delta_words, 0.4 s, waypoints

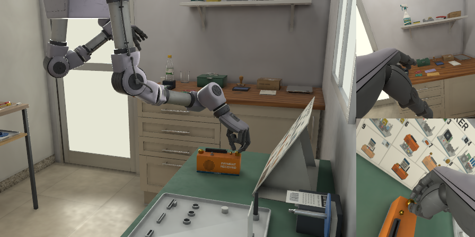R 217 450 1257, -1 100 0, 92 1 -40, 10, tips 15 34 124, 21 59 125, 5 60 125, -11 40 66, -27 38 59. L -184 98 1850, 58 77 26, -14 41 -90, 96, tips 15 13 123, 26 -106 124, 5 -107 125, -16 -106 122, -40 -102 103. Base. Camera 550, 0 26 97, 100 1 0

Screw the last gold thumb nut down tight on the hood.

R left 1 up 1 near 1 tipaway 1 ccw 48 close 10t501509497i499495498m500495498r500500497l500500497 L right 0t499500500i500501500
